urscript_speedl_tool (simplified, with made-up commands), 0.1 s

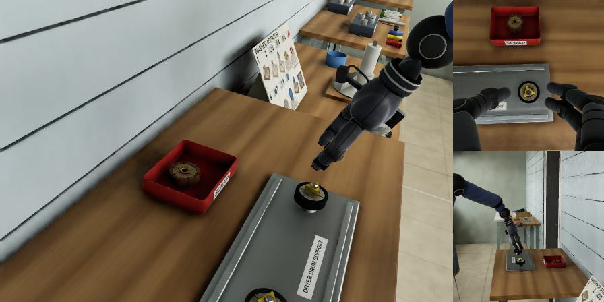R 236 391 630, -36 92 17, 47 2 88, 61, tips 0 -42 168, 15 41 169, -15 41 169. Camera 536, 7 54 84, 99 -13 0

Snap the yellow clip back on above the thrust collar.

speedl(in_tool([0.033, 0.006, -0.059, 0.04, 0.67, -0.09]), a=5)
rq_move(154)
set_thumb([0.000, 0.000, 0.000])
set_index([0.000, 0.000, 0.000])
set_middle([0.000, 0.000, 0.000])
